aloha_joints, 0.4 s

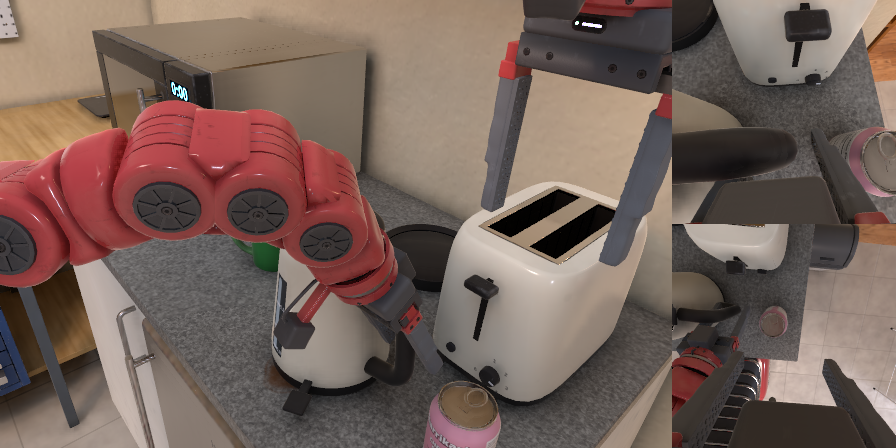R joints 62 36 -30 4 16 -38 4, 645 -305 323, 0 0 -100, 0 -100 0, 80. L joints -35 16 -4 16 -21 -29 37, 661 -187 102, 49 -7 -87, -1 -100 7, 54. Torso joints 854. Camera 331 -436 490, 57 65 -50, 76 -65 3
[-0.604, 0.284, -0.077, 0.272, -0.364, -0.498, 0.651, 0.68, 1.083, 0.620, -0.531, 0.074, 0.278, -0.665, 0.078, 1.00, 0.854]

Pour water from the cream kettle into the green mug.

[-0.602, 0.284, -0.077, 0.272, -0.363, -0.498, 0.650, 0.21, 1.082, 0.620, -0.530, 0.074, 0.278, -0.665, 0.078, 1.00, 0.854]
